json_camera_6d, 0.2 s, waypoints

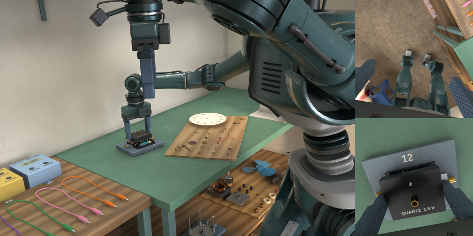R -155 62 1447, 5 95 31, 77 -24 59, 79. L -53 -66 711, 5 95 32, -3 -32 95, 110. Base. Camera 571, -5 -95 -32
{"right": {"position": [-0.155, 0.062, 1.447], "rotation": [-0.636, -0.214, 0.741, 0.770, -0.236, 0.593], "gripper": 0.079}, "left": {"position": [-0.053, -0.066, 0.711], "rotation": [-0.998, 0.062, -0.013, -0.032, -0.319, 0.947], "gripper": 0.110}, "base": [0.000, 0.000, 0.000]}

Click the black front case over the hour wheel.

{"right": {"position": [-0.155, 0.062, 1.447], "rotation": [-0.636, -0.212, 0.742, 0.770, -0.236, 0.592], "gripper": 0.072}, "left": {"position": [-0.054, -0.066, 0.711], "rotation": [-0.998, 0.062, -0.013, -0.032, -0.318, 0.947], "gripper": 0.110}, "base": [0.000, 0.000, 0.000]}
